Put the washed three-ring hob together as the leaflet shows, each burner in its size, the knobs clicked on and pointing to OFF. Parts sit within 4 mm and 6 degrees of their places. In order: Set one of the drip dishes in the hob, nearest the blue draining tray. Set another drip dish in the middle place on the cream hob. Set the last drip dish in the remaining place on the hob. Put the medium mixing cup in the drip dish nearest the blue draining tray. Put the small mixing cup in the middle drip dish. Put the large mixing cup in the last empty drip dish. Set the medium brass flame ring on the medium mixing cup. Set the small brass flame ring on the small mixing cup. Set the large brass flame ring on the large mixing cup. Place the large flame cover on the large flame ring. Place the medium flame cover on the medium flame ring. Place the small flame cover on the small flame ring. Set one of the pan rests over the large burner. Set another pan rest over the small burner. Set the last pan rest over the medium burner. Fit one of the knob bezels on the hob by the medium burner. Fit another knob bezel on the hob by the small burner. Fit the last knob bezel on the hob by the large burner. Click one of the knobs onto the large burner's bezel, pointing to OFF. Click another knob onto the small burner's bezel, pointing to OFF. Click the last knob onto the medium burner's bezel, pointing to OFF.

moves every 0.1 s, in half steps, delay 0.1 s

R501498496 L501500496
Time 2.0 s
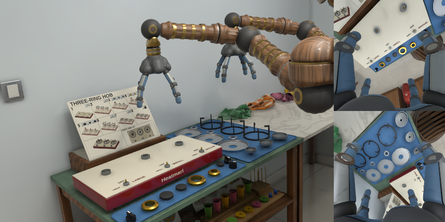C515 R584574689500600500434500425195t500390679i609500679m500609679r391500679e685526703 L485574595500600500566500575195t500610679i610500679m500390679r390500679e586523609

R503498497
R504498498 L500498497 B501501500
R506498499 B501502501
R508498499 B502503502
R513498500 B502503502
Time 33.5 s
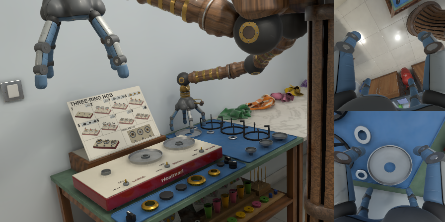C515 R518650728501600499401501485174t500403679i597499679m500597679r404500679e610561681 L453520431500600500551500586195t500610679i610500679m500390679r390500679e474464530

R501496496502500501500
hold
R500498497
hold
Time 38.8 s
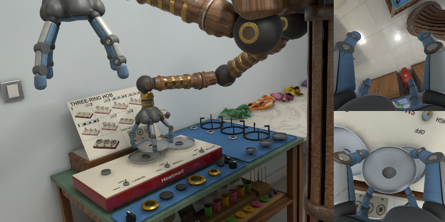C515 R469634621501600500401501485152t500413679i586499679m500584679r415499679e566568659 L453521430500600500551500586195t500610679i610500679m500390679r390500679e474464530

R422498431e417480437
R423498429e420476434
R422496431e422472428
R422496431e424470419
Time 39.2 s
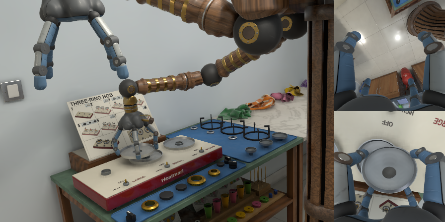C515 R451634606502600500401501485152t500413679i586499679m500584679r415499679e547563645 L453521430500600500551500586195t500610679i610500679m500390679r390500679e474464530

R424496432e427470412
R424498432e429466403
R425500434e431462395
R430502437
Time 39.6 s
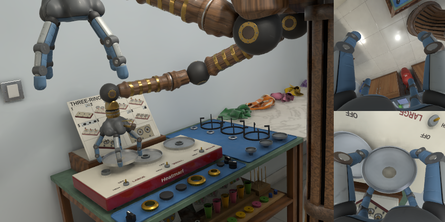C515 R434634590502600500401502485152t500413679i586499679m500584679r415499679e531556626 L453521430500600500551500586195t500610679i610500679m500390679r390500679e474464531

R447510451
R467516471
R485510490
hold
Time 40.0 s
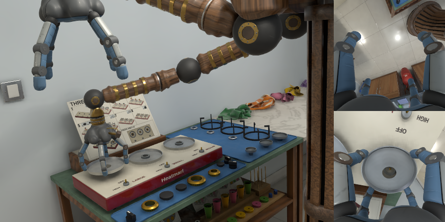C515 R421637578502600500401502485152t500413679i586499679m500584679r415499679e521550605 L453521430500600500551500586195t500610679i610500679m500390679r390500679e474464531

hold
R505498504
hold
hold
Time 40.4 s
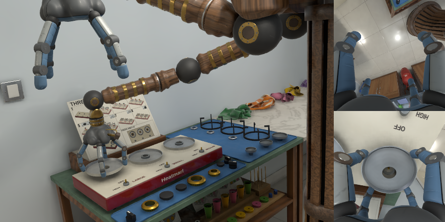C515 R420638578500600500401500485152t500413679i586499679m500584679r415499679e521550604 L453521431500600500551500586195t500610679i610500679m500390679r390500679e474464531

Ri475503500m499476500
hold
hold
hold
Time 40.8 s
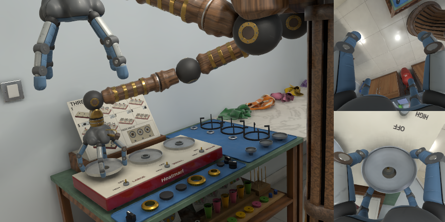C515 R420638578500600500401500485152t500413679i586500679m500584679r415499679e521550604 L453521430500600500551500586195t500610679i610500679m500390679r390500679e474464531

R506496502
R509496505
hold
hold
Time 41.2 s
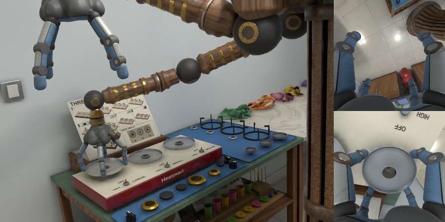C515 R421638579500600500401500485152t500413679i586500679m500584679r415499679e521550605 L453521430500600500551500586195t500610679i610500679m500390679r390500679e474464531

hold
R506500499
R507506498
R506514499
R504520501
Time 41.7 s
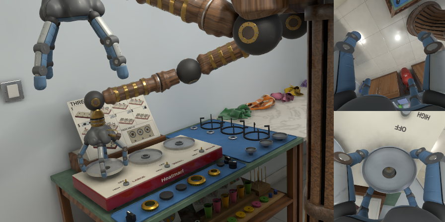C515 R421639578500600500401500485152t500413679i586500679m500584679r415499679e521551605 L453521430500600500551500586195t500610679i610500679m500390679r390500679e474464531

R504520501
R506516499
R506508499
hold
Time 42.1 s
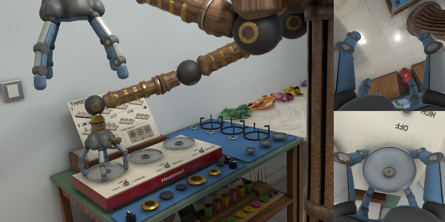C515 R421643578500600500401500485152t500413679i586500679m500584679r415499679e521552602 L453521430500600500551500586195t500610679i610500679m500390679r390500679e474464531

hold
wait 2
R506498502t500506501i487501501m500488501r513501501
R506496502t500501500i500500501m500500501r500500501
R504494501t500499500i501500500m500501500r499500500
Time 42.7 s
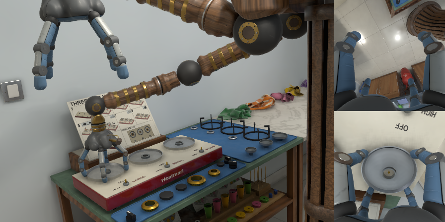C515 R421644578500600500401500485152t500413679i586500679m499585679r415499679e521552603 L453521430500600500551500586195t500610679i610500679m500390679r390500679e474464531

Rt500498500i501500500m500501500r499500500
Rt500498500i501500500m500501500r499500500
Rt500497500i502500500m500502500r498500500
Rt500493500i509500500m500510500r491501500
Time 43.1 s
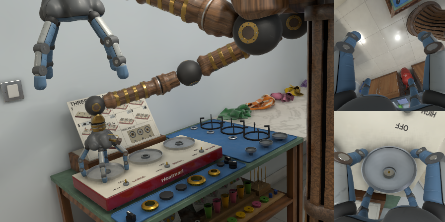C515 R421643578500600500401500485157t500410679i588500679m499587679r412499679e521552603 L453521430500600500551500586195t500610679i610500679m500390679r390500679e474464531

Ri510500500r490501500
Ri507500500r493501500
Ri502500499
R506494502t500508499i498500499m501498499r502500499
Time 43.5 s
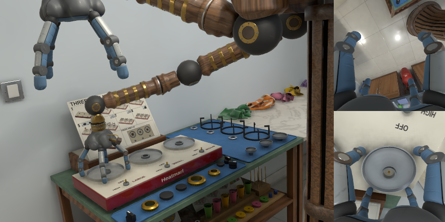C515 R421643578500600500401500485173t500404680i597500679m499596679r403500679e521552603 L453521430500600500551500586195t500610679i610500679m500390679r390500679e474464531

R513474503t500514500i493500500m501492500r508500500
R524456509i488500500m500489500r511500500
R546456517t500506500i488500500m500488500r512500500e521506569
R565468525i488500500m500488500r512500500e534516582
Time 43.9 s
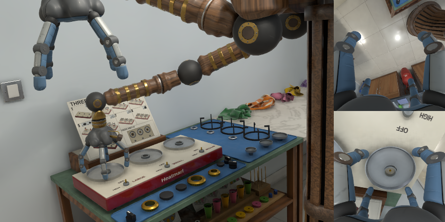C515 R423638579500600500401500485155t500415679i591500679m500590679r410500679e523553609 L453521430500600500551500586195t500610679i610500679m500390679r390500679e474464531

R581478530t500501499i488500500m500488500r512500500e547528588
R595488536t500503500i488500500m500488500r512500500
R605494539t500506500i488500500m500488500r512500500
R606494541t500508500i488500500m500488500r512500500
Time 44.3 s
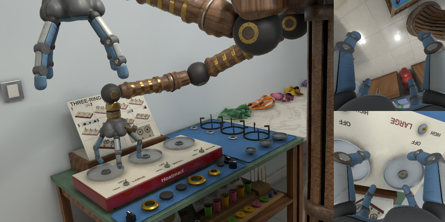C515 R439633586499600501401499485138t500418679i576500679m500576679r424500679e535559631 L453521430500600500551500586195t500610679i610500679m500390679r390500679e474464531

R605496539t500509500i488500500m500488500r512500500e572532567
R605496539t500509500i488500500m500488500r512500500e573528562
R606498541t500510500i488500500m500488500r512500500e577530555
R606498541t500512500i488500500m500488500r512500500e580528550
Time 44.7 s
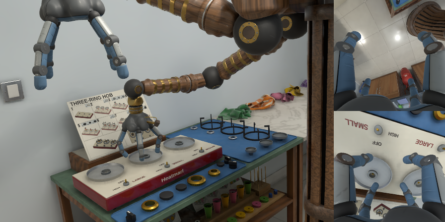C515 R462632594498600500401498485114t500428679i562500679m500562679r438500679e553568647 L453521430500600500551500586195t500610679i610500679m500390679r390500679e474464530

R606496541t500512500i489500500m500489500r511500500e581526546
R606498541t500512500i495500500m500495500r505500500e584524543
R605500539t500512500i496500500m500496500r504500500e584514543
R604498541t500502499i496500499m500496499r504500499e581486556
